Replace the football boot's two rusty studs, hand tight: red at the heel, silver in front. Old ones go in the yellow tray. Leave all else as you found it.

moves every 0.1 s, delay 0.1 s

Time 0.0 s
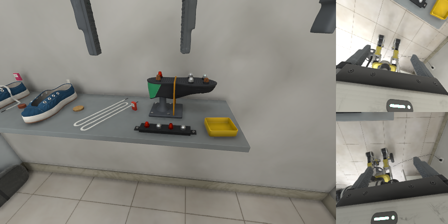C532 R560501296500600500600500510110e597475242 L490508300500600500600500510110e435470257 E494531

hold
B501500496
B504500487
B508500473
B511500460
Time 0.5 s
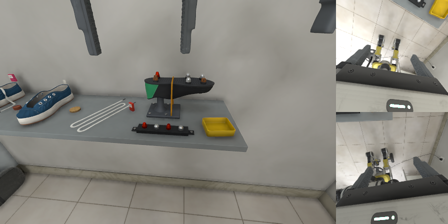C531 R560501296500600500600500510110e597475242 L490508300500600500600500510110e434470256 E494531

R501500500 L501500500 B515499449
L501500500 B518499440
B520499432
B520499427
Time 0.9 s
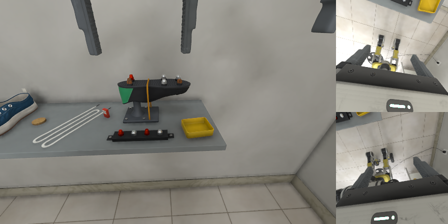C532 R560501296500600500600500510110e596475243 L491508300500600500600500510110e434470254 E494531

R501500499 B521498425
L501500500 B521498426
B520498428
B519499434
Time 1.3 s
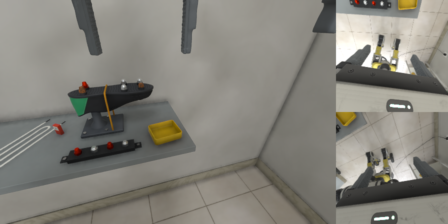C532 R560501296500600500600500510110e597475243 L491508300500600500600500510110e434470254 E494531

B517499441
R499500500 B514500451
R499500500 B510500463
L499500499 B507500476
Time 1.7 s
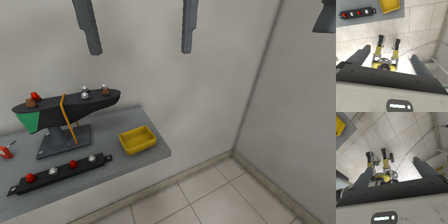C532 R560501296500600500600500510110e597475242 L491508300500600500600500510110e435470256 E494531

B503500489
R499500501 L499500500
hold
hold
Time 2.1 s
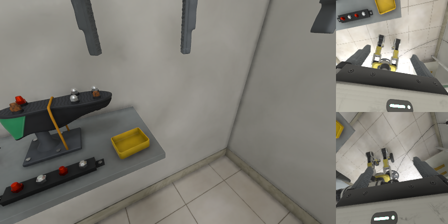C532 R559501296500600500600500510110e597475242 L490508300500600500599500510110e435470257 E494531

hold
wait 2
E505499
E526494
E558486
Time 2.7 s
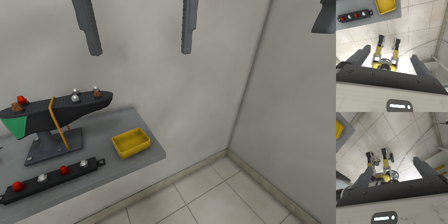C531 R560501296500600500600500509110e597475240 L491508300500600500600500509110e435470258 E495531

E591478
E614472
E620470
E608473
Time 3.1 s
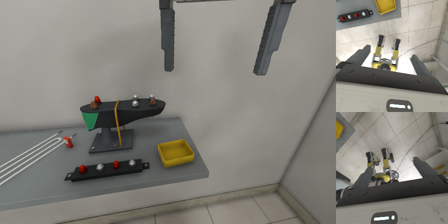C526 R582504267500600500596500471110e596477202 L520510297500600500596500471110e452473279 E517526

E579481
hold
hold
hold
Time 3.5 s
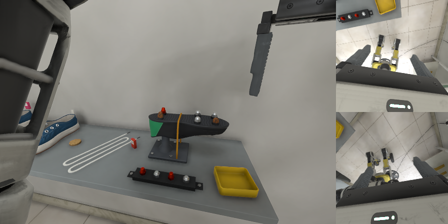C521 R592506238500600500581500441110e584479172 L542512286500600500581500442110e472475291 E536521

hold
hold
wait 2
L496502507500498500460
L491504516500497500460
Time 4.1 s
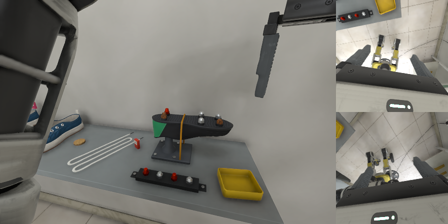C521 R592506237500600500580500440110e583479171 L543512285500600500580500441110e473475291 E536521

L484506527500496500460
L479509535500495500460e478505516
L476510540500495500500e475506517
L474510542500495500500e475508518
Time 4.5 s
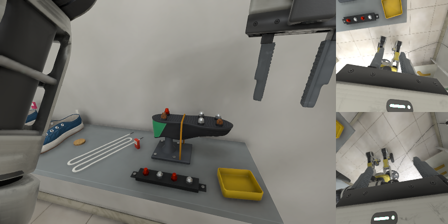C521 R592506237500600500580500440110e583480171 L537515296500600500584500446030e466476297 E536521

L474511543500495500500e476510517
L474511544500495500500e478511516
L474511543500495500500e480512515
L474511543501494501500e481512514
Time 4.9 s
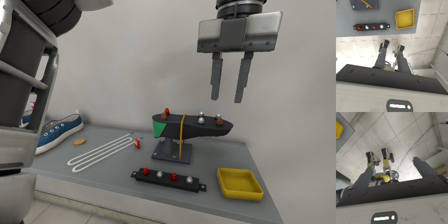C521 R592506237500600500580500440110e583480171 L526520315501600499588499452030e456481304 E536521

L474511543501494501500e483512512
L474510544500494500500e485512511
L474510544500495500500e486513511
L474511543501495500500e489513511
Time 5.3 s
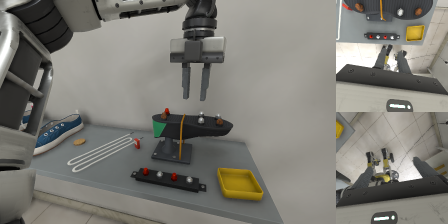C521 R592506237500600500580500440110e583480171 L514524333500600499592500460030e448486310 E536521

L474511543501495500500e491512510
L474511543500495500500
L476513540500495500500e495517514
L479515535501495501500e496518513
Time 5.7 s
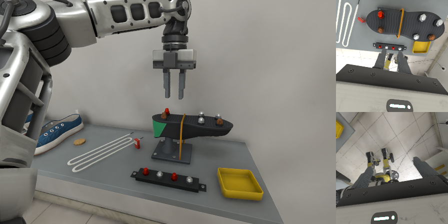C521 R592506237500600500580500440110e583479171 L503529352501600499594499467030e444492315 E536521

L486516523501495501500e496512509
L494516511500496500500e496507504
L498510504
hold
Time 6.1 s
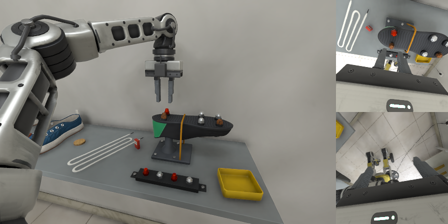C521 R592506237500600500580500440110e583480171 L497536363500600500596500474030e442498319 E536521

hold
hold
hold
L500509498500499500500
L499518497
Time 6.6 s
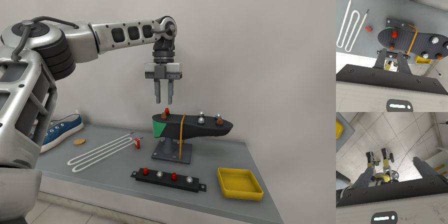C521 R592506237500600500580500440110e583479171 L497537363500600500597500474030e442498319 E536521

L499523498500498500500
L500523499500498500500e492514507
L500519500500498500500
L500512500
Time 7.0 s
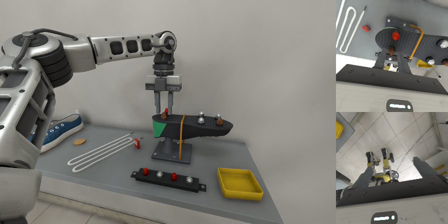C521 R592506237500600500580500440110e583480171 L496547362500600500597500477030e439502321 E536521

L500505499
hold
hold
L500500500500500500470
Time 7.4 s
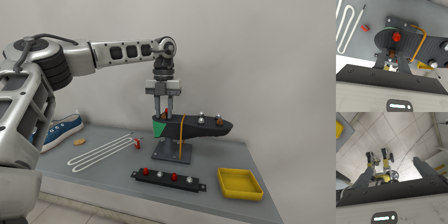C521 R592506237500600500580500440110e583479171 L496549362500600500597500477030e438504321 E536521

hold
hold
hold
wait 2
L500500500500477500500
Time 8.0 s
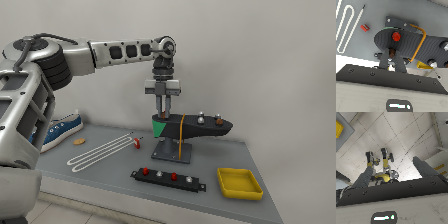C521 R592506237500600500580500440110e583480171 L496549362500600500597500477016e438504321 E536521

L500500500500454500500e500501500
L500500500500445500500
L500500500500444500500
L500500500500444500500e499502501
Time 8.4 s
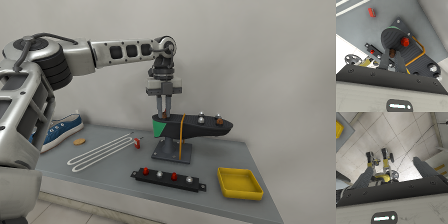C521 R592506236500600500580500440110e583479171 L496549362500600500592500540016e438503321 E536521

L500500500500444500500
L500500500500444500500
L500500500500444500500e500500500
L499500500500444500500
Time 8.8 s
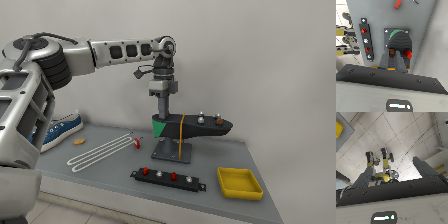C521 R592506237500600500580500440110e583479171 L496549362500600500532500595016e438503321 E536521

L499500500500444500500
L499500500500444500500e500501501
L499500499500444500500
L499500499500444500500
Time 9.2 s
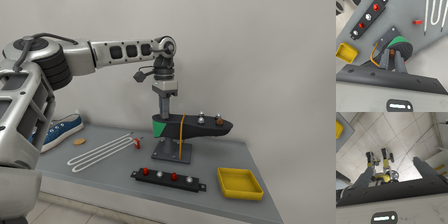C521 R592506237500600500580500440110e583479171 L496549362500600500451500587016e438503321 E536521

L500500499500444500500e500501501
L500500499500444500500
L500500499500445500500
L500500499500445500500e500501501
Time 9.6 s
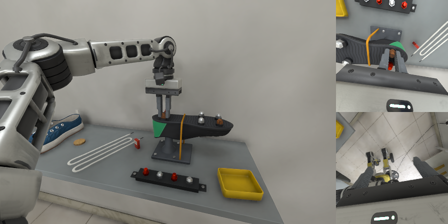C521 R592506237500600500580500440110e583479171 L496549363500600500402500522016e438504321 E536521

L500500499499444500500
L500500499500444500500
L500500499500444500500e500501500
L500500499500444500500
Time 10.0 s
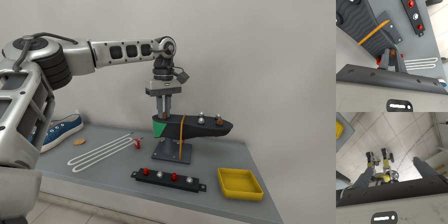C521 R592506237500600500580500440110e583479171 L496549363500600501418500443016e438503321 E536521

L501500499500444500500
L501500499500445500500e500501501
L501500499500446500500
L501500499500451499500
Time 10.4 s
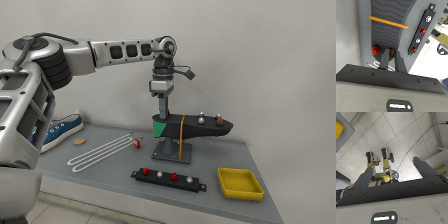C521 R592506237500600500580500440110e583480171 L496549362500600500486500401016e438503321 E536521

L501500500500457499500e502493496
L501500500500466500511e505484491
L501500500500481500500
hold
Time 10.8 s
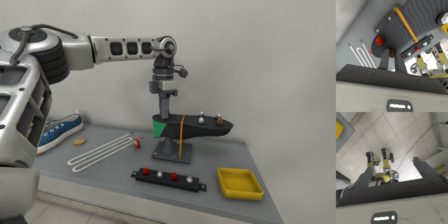C521 R592506237500600500580500440110e583480171 L496549362500600500543500410027e439500319 E536521

L499500500500499500500
L499500500
hold
hold
L500500500500523500500e498509505
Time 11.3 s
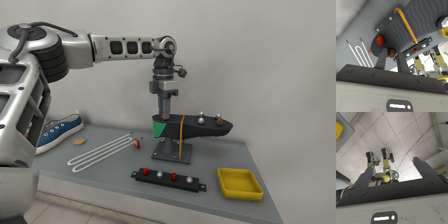C521 R592506237500600500580500440110e583480171 L496549362500600500545500411027e439499319 E536521

L500500500500546500500
L500500501500555500500
L500500500500556500500
L500500500500556500500
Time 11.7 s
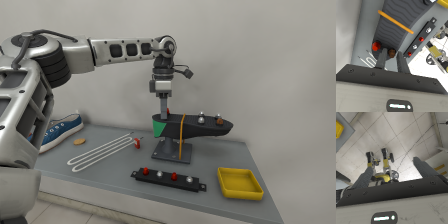C521 R592506236500600500580500440110e583479171 L496548362500600500492500400027e438503321 E536521

L500500500500556500500
L500500500500556500500e500504503
L500500500500556500500
L500500500500555500500
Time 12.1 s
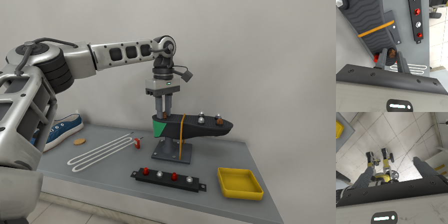C521 R592506237500600500580500440110e583479171 L496549362500600500421500439027e437506322 E536521

L500501500500555500500
L500500500500556500500e500501500
L500500500500556500500
L501499500501556500500
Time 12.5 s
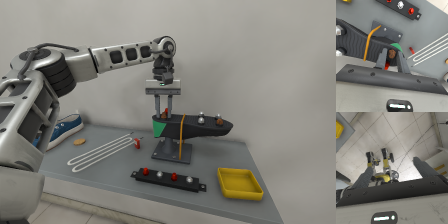C521 R592506237500600500580500440110e583479171 L496549362500600500401500517027e437508323 E536521

L500500500500556500500e500503502
L500500500500556500500
L500500500500555500500
L500501500500555500500
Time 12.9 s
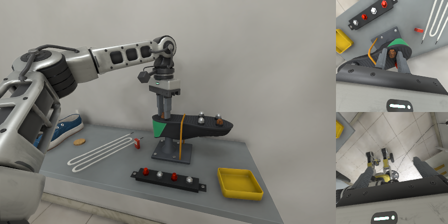C521 R592506237500600500580500440110e583479171 L496549362500600500447500585027e437509324 E536521

L500500500500556500500e500503501
L500500500500556500500
L500500500500556500500
L500500500500556500500
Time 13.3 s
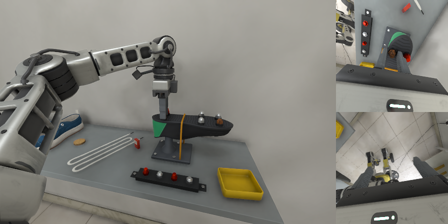C521 R592506236500600500580500440110e583479171 L496548362500600500527500596027e437511325 E536521

L500500500500556500500e500502501
L500500500500556500500
L500500500500555500500
L500501500500549500500
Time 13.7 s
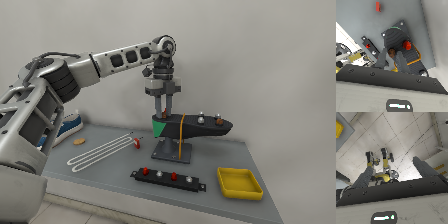C521 R592506237500600500580500440110e583479171 L496549362500600500589500545027e437513326 E536521

L500500500500541500500
L500500500500525500500
hold
hold
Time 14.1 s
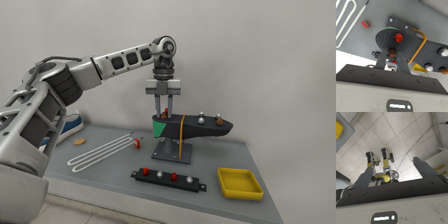C521 R592506237500600500580500440110e583479171 L496549362500600500599500488027e437515326 E536521

L500500500500500500473
hold
hold
hold
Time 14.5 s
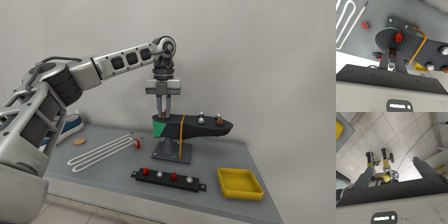C521 R592506237500600500580500440110e583479171 L496549362500600500599500487016e437515326 E536521

L500500500500496500500
L500500500500477500500e500495498
L500500500500456500500
L500500500500446500500
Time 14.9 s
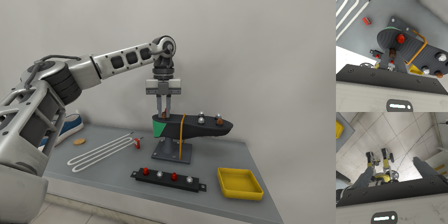C521 R592506237500600500580500440110e583479171 L496549362500600500599500510016e437514326 E536521

L500500500500444500500
L500500500500444500500e500494498
L500500500500444500500
L500500500500444500500
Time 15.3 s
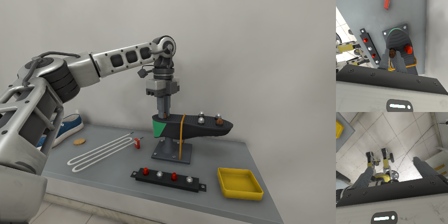C521 R592506237500600500580500440110e583479171 L496549362500600500560500580016e437512325 E536521

L500500500500444500500
L500500500500445500500e501494498
L500500500500445500500
L500500500500444500500
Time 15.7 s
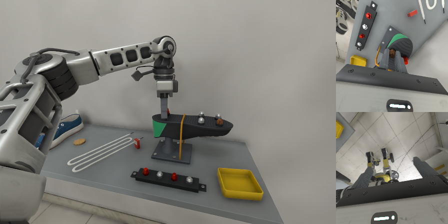C521 R592506237500600500580500440110e583479171 L496549362500600500481500598016e437510325 E536521

L500500500500444500500
L500500499500444500500e500494497
L500500499500444500500
L500500499500444500500
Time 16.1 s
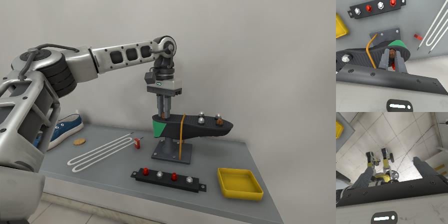C521 R592506237500600500580500440110e583479171 L496549362500600500414500552016e437508324 E536521

L500500499500444500500
L500500499500444500500e500493496
L500500499500445499500
L500500499500445500500
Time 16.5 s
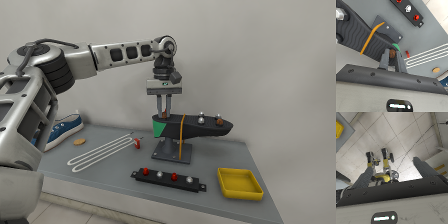C521 R592506237500600500580500440110e583479171 L496549362500600500404500471016e437506323 E536521

L500500499500444500500
L500500499500444500500e501492496
L500500499500444500500e501497499
L500500499500444500500
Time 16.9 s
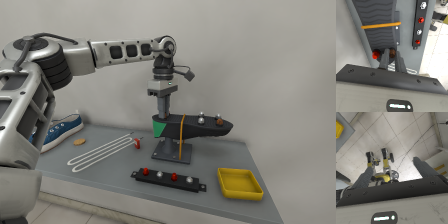C521 R592506237500600500580500440110e583480171 L496549362500600500457500410016e438503321 E536521

L500500500500446500500
L500500500500456500500
L500500500500468500511
L500500500500483500500
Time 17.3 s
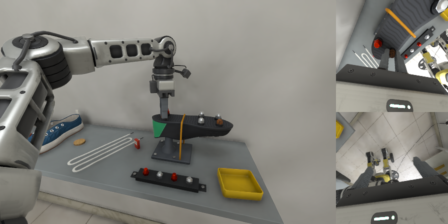C521 R592506237500600500580500440110e583479171 L496549362500600500526500404019e438503321 E536521

L500500500500494500500
hold
L500500500
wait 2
L500500500500523500500
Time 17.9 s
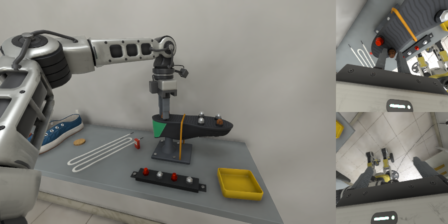C521 R592506237500600500580500440110e583479171 L496549362500600500536500407027e438502321 E536521

L500500500500546500500
L500500500500555500500
L500500500500556500500e499504502
L500500500500556500500
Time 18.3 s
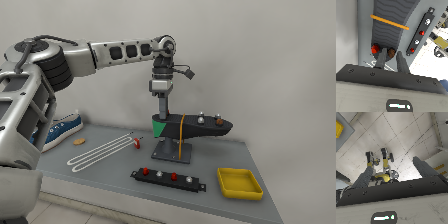C521 R592506237500600500580500440110e583480171 L496549362500600500473500404027e438505322 E536521

L500500500500556500500
L500500500500556500500
L500500500500556500500
L500500500500556500500e499504501
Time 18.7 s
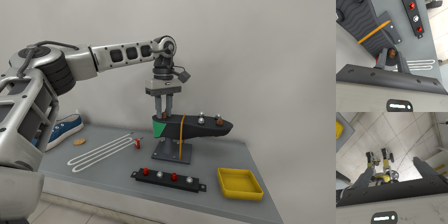C521 R592506237500600500580500440110e583480171 L496549362500600500410500456027e437507323 E536521

L500500500500555500500
L500500500500555500500
L500500500500556500500
L500500500500556500500e499503501
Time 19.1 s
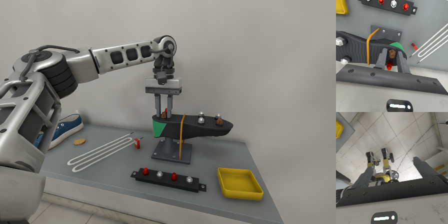C521 R592506236500600500580500440110e583479171 L496548362500600500407500536027e437509324 E536521

L500500500500556500500
L500500500500556500500
L500501500500556500500
L500500500500556500500
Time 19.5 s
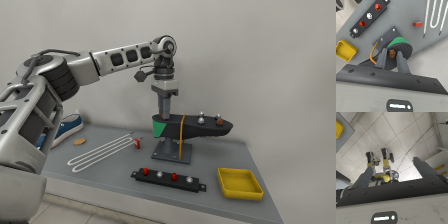C521 R592506237500600500580500440110e583479171 L496548362500600500465500594027e437511325 E536521

L500500500500556500500e500502501
L500500500500555500500
L500500500500555500500
L500500500500556500500
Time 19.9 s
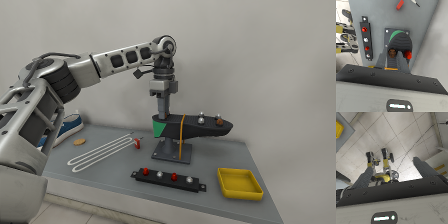C521 R592506237500600500580500440110e583480171 L496549362500600500545500589027e437513326 E536521

L500500500500556500500e501502501
L500500500500556500500
L500500500500555500500
L500501500500550501500
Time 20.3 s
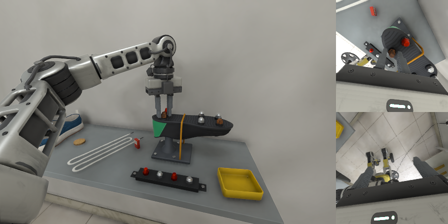C521 R592506236500600500580500440110e583479171 L496548362500600500596500526027e437514326 E536521

L500500500500543501500
L501500500500526500500
L500500500500509500500
hold
